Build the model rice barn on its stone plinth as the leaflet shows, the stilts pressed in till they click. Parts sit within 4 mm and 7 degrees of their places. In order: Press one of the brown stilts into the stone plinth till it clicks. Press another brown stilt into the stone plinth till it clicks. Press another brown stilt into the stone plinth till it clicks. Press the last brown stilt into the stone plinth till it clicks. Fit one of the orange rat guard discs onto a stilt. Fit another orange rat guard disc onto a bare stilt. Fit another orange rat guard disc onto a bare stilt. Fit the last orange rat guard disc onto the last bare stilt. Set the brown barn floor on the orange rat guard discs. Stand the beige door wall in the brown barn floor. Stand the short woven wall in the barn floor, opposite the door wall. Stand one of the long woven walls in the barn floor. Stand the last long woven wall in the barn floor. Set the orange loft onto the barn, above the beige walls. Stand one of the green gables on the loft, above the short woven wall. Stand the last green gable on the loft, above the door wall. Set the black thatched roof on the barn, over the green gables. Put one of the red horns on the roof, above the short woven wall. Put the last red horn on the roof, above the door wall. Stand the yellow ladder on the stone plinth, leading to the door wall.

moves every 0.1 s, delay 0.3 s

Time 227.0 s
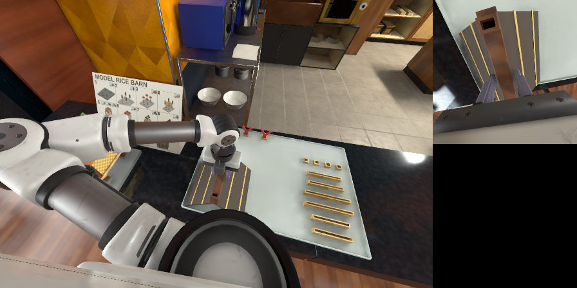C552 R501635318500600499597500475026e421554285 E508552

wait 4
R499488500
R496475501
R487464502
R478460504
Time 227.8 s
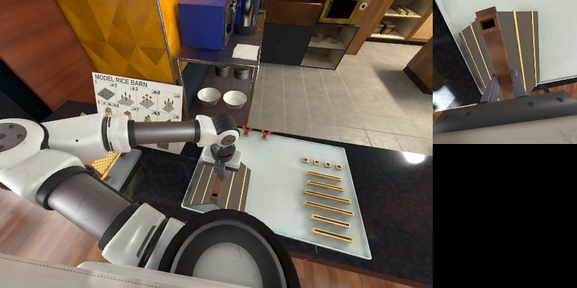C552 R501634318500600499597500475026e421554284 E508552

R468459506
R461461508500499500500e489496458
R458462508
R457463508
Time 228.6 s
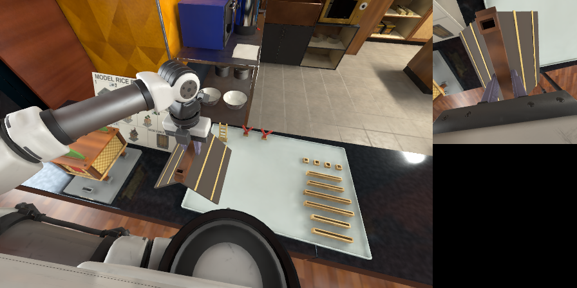C552 R474601323500600499597500475026e415546256 E508552

R456465508
R455465508
R455465509501499501500
R456466509
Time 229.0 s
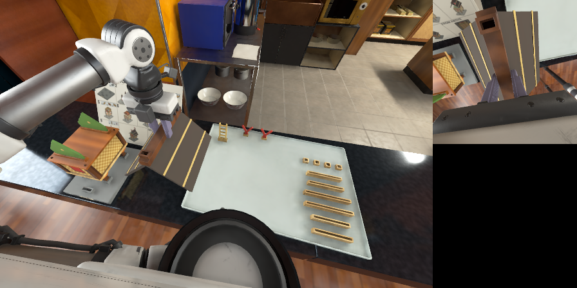C552 R455586326501600499597499476026e415545248 E508552

R457466508
R458467508
R464472507
R469480506
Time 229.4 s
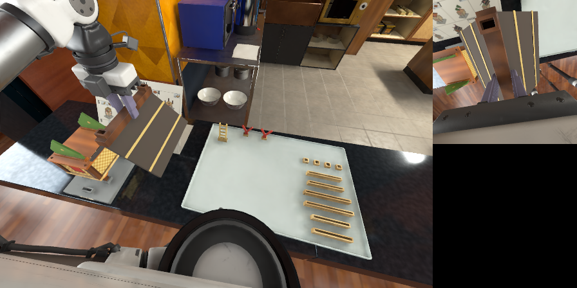C552 R436571330500600500597500476026e416542247 E508552

R468489506500499500500
R462497508
R454500509
R448500510
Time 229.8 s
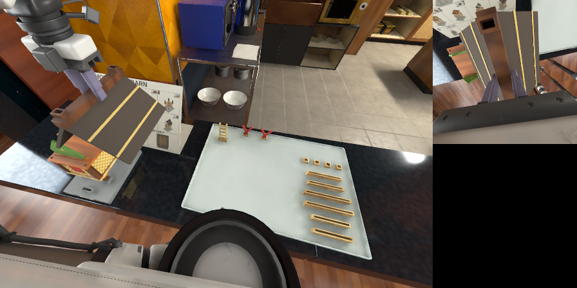C552 R421562333500600500597500477026e417540250 E508552

R445500510500499501500
R445501510
R450501510
R457503508
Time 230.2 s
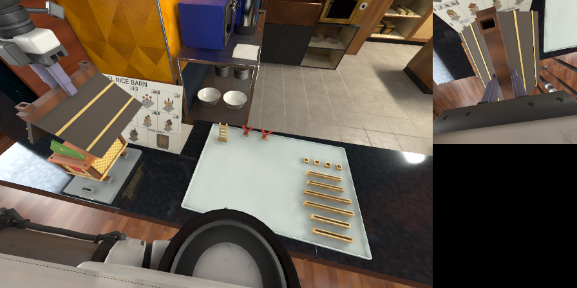C552 R400562337501600500597499477026e417541257 E508552

R471511505
R485519503
R494525502
R498528501
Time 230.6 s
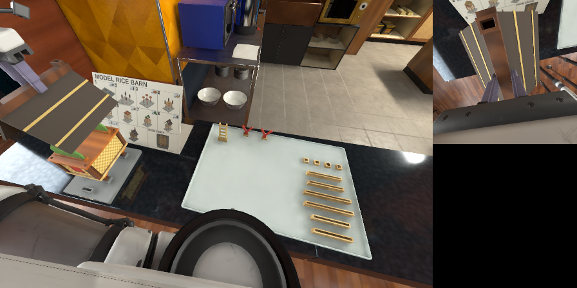C552 R382565340501600500598499478026e418542266 E508552

R500530500
R501529500e494510490
R500526500e497504490
R500522500e498503493
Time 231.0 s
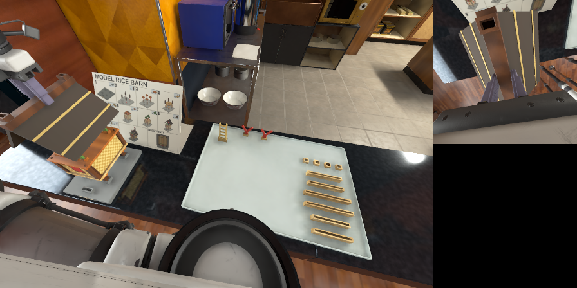C552 R381577340500600500598500478026e415548263 E508552

R500513500
hold
hold
hold
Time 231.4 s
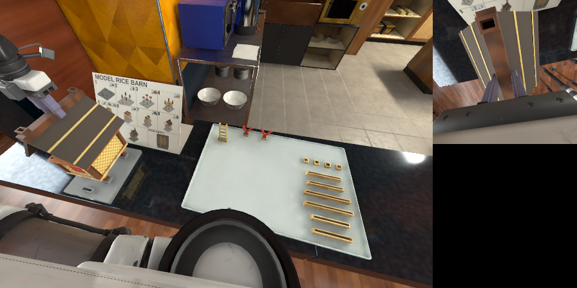C552 R381586340500600500598500478026e414550260 E508552

hold
R500504499
R500509499
R500511499
R500510499
R500509499
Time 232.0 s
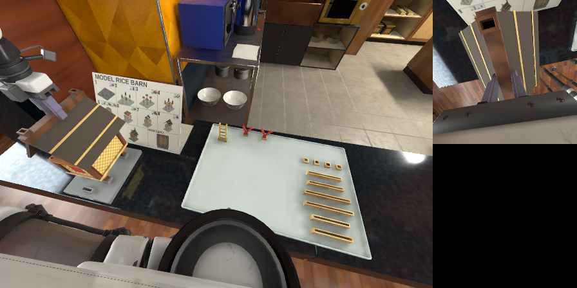C552 R381588340500600500598500478026e414551259 E508552

R500509500
R500509500
R500509500
R500505500
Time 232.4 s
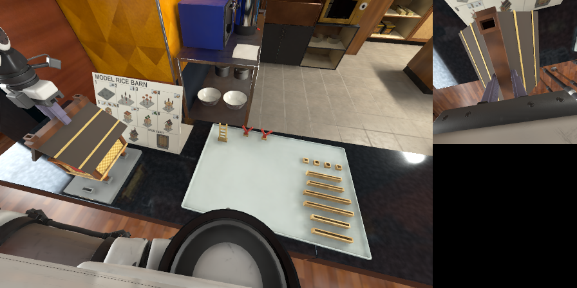C552 R381592340500600500598500478026e413553258 E508552

hold
hold
R500500500500501501519
hold
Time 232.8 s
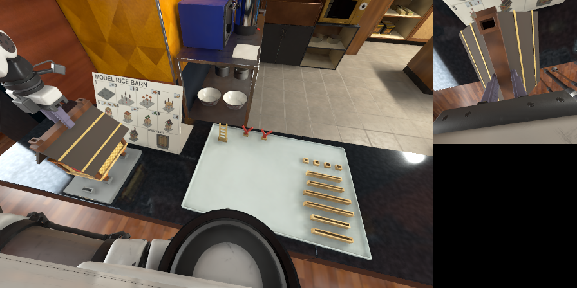C552 R381595340500600500598500478026e413555258 E508552

R500500500500500500500
hold
hold
hold
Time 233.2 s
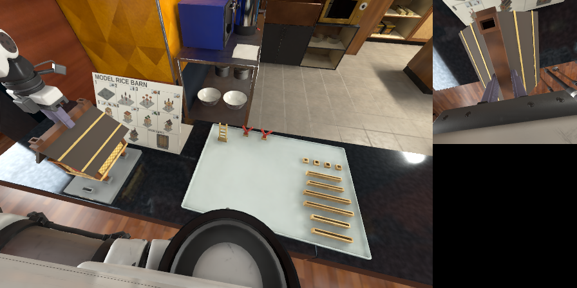C552 R381595340500600500597500477040e413554258 E508552

R500494500
R500484500
R500475500
R500470500
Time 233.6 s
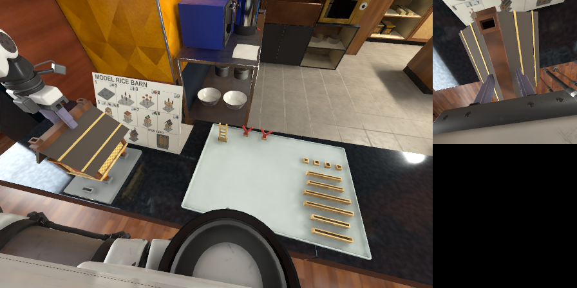C552 R381594340500600500597500477045e413554258 E508552

R503472500500499500500
R507480502500498500500
R517489505500495500500
R529496510500491500500
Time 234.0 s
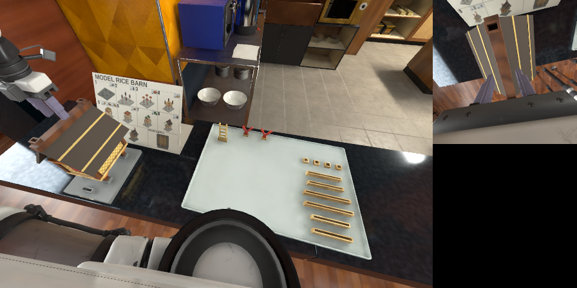C552 R381583340500600500598500478045e415548260 E508552

R540500513500489500500
R548501515500487500500
R551501516500485500500
R552501517501484500500
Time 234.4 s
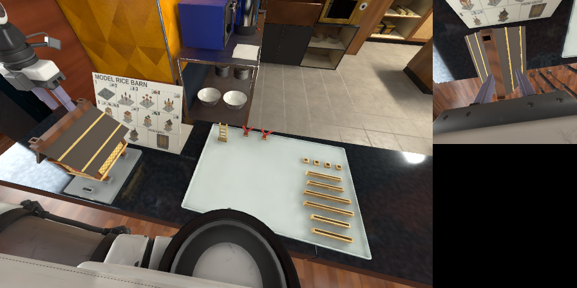C552 R393580344500600500599500489045e416546260 E508552

R550501516501485499500
R546501514500487499500
R542505513500488499491
R539512513500488500500
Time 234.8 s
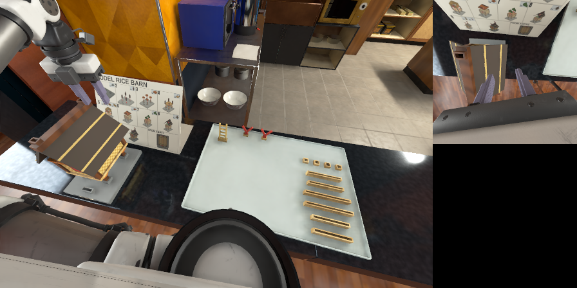C552 R414581351499600500599501512045e417543263 E508552

R540518513500488500484
R543521514500487499500
R546523515501487499492
R546524515500486500500
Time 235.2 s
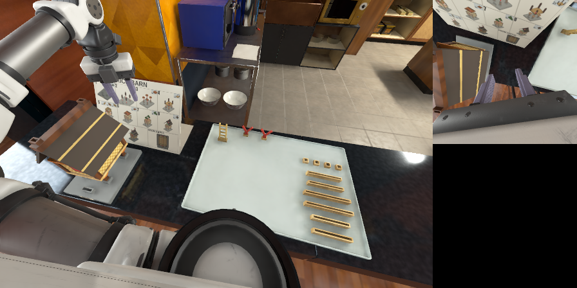C552 R432585356499600500596501529032e419542269 E508552

R547524515500486500500
R547524514500486499500e507511527
R547524514501486499500e506519530
R547523515501487500500e510515531
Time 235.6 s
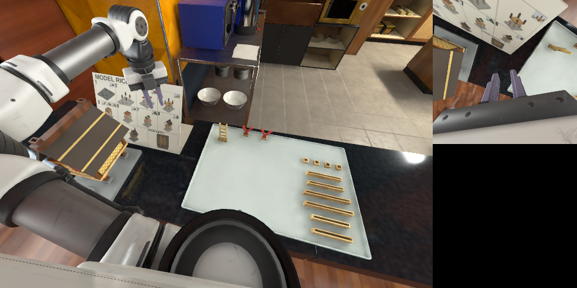C552 R452595363499600500588501548024e422543278 E508552

R547523515500487500500
R547523514500486500500
R546523514500486500500
R547524514501486499500
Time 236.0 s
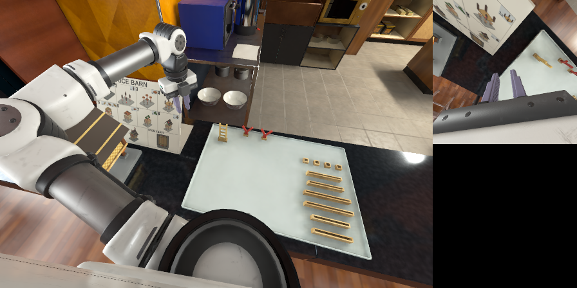C552 R472605369500600500577500564024e426548292 E508552

R547524515501486499500
R547523515500487500500
R547523514500487500500
R547524514501486500500
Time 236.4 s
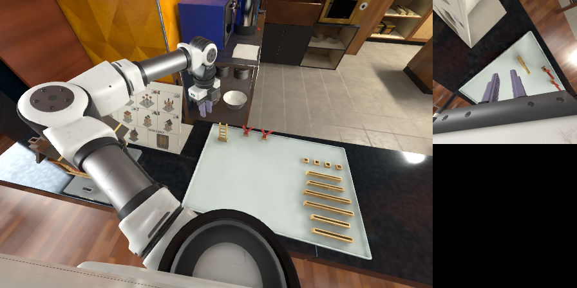C552 R492616375500600500561500579024e436551305 E508552

R545525514501486500500
R545526514500487500500
R543528513500488499500
R539529512501489499500
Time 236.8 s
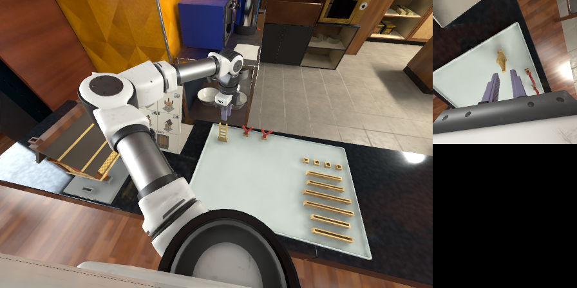C552 R512626381499600500544500590024e449555319 E508552

R531526510501491500500
R523520507501493500500
R514512504500496500500
R506504502
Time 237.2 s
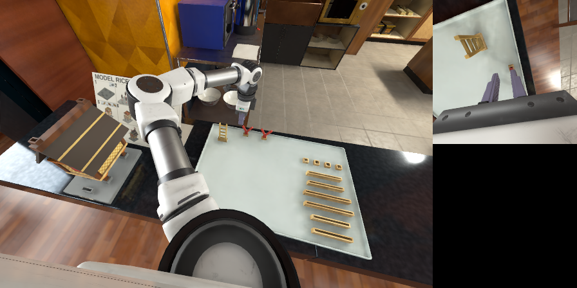C552 R528638387500600500529501596024e463562328 E508552

hold
hold
hold
R500500500
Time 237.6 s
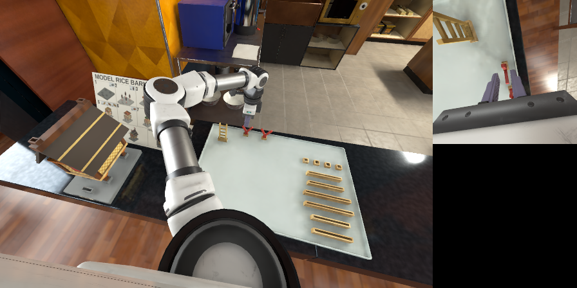C552 R532641388500600499525501597024e466564330 E508552

R502505499
R505515498500500499500
R506523498
R503528499
R500525500
R500520500
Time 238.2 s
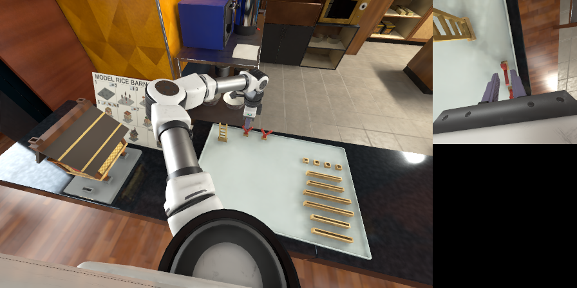C552 R534647387501600499525500597024e467567331 E508552

R500512499
R500505499
hold
hold
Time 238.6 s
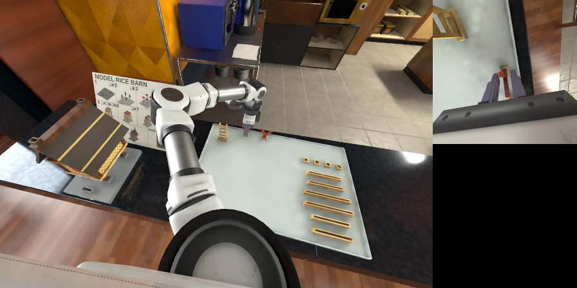C552 R534655387501600499525501597024e468571331 E508552

R500500500500500500476
hold
hold
hold
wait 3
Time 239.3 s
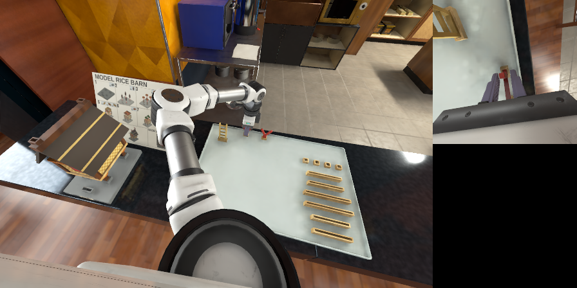C552 R534656387501600499525500597016e468571331 E508552

hold
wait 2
R500492500
R499482500
R496472500
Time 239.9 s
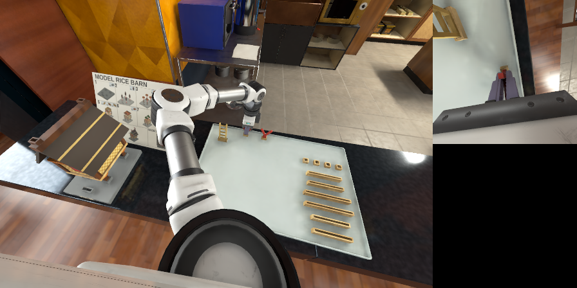C552 R534656387501600499525500597007e468571331 E508552

R491465499
R483460497
R475457495e477479486
R469456495500499500500
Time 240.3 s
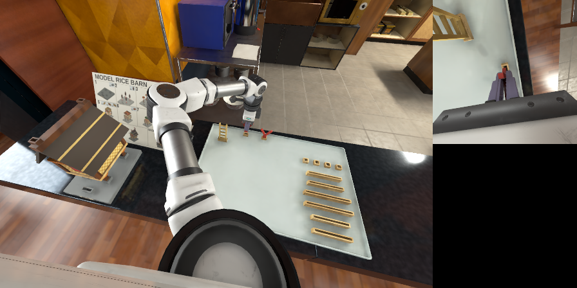C552 R532645387501600500525500597007e465565330 E508552

R467457495
R465459494
R462462494
R460464494
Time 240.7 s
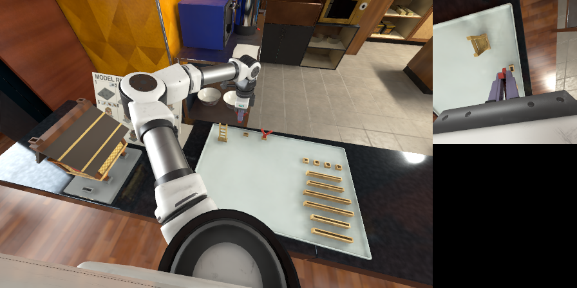C552 R520626385501600500524500597007e455556323 E508552

R458465493
R457466493
R457466493e480489477
R458466493e480501481
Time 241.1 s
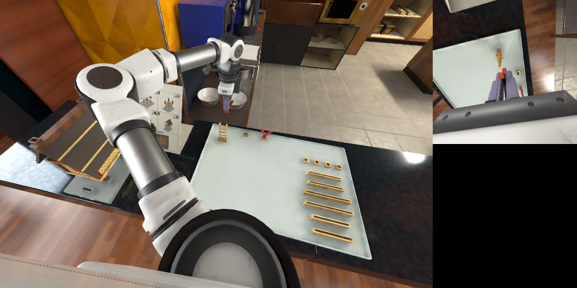C552 R503610382501600500524500597007e445547313 E508552

R458467493499499501500e482501481
R457468493e485494480
R456468493
R454472492500500500500
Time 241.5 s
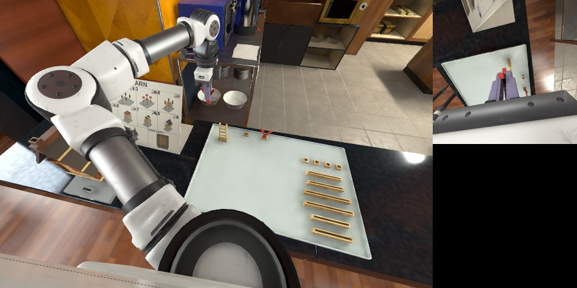C552 R485595379500600500524500597007e436545303 E508552

R451477492
R449484492
R448488492
R447490491500499500500
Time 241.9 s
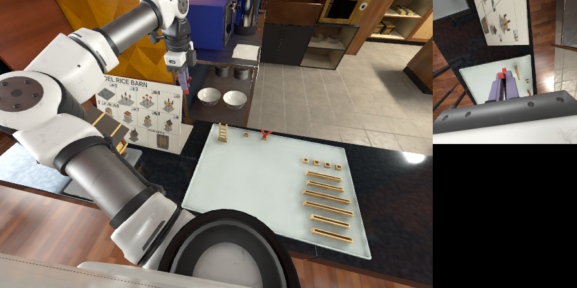C552 R465584375500600500524500597007e431542294 E508552

R446491491
R446491491
R447491491
R447492491
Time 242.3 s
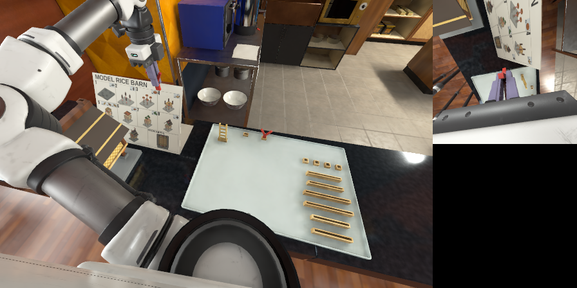C552 R442579371501600500523500597007e426541285 E508552

R447492491
R446493491500499501500
R446494491
R447495491
